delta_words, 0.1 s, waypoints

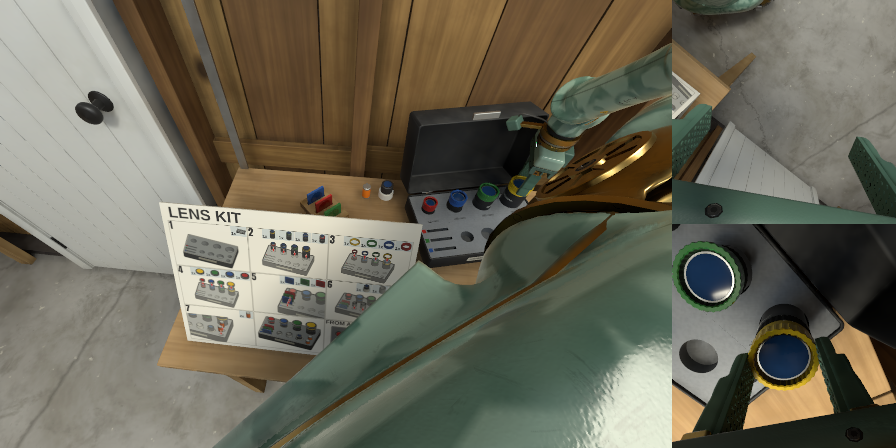R 447 533 495, 1 100 0, 38 -1 92, 49. L -414 318 -12, 0 100 -1, -91 -1 -42, 110. Base. Head -42 55. Camera 1445, 0 82 57, 100 0 0

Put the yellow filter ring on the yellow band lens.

R left 2 down 5 near 1 tipnear 1 close 10 L right 1 away 1 B500500500 E501500
